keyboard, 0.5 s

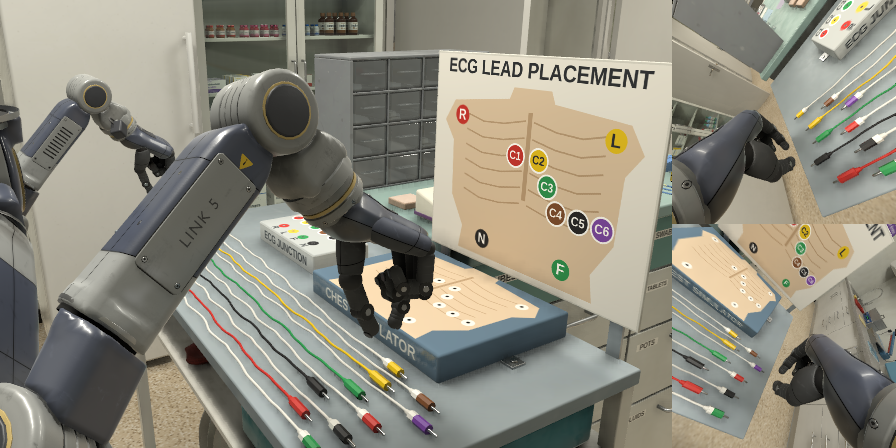R 44 278 549, 6 99 -9, 87 -1 50, 4, tips 15 33 124, 16 60 125, 6 44 75, -10 40 66, -21 39 60. L -380 329 1268, -10 98 19, -86 1 -51, 4, tips 15 -33 124, 16 -60 125, 6 -44 75, -10 -40 66, -22 -39 60. Base. Camera 422, 0 31 95, 100 1 0

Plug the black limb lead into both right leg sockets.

R> a44 f10 w59 k16 l10 L> d2 f17 s13 i15 j8
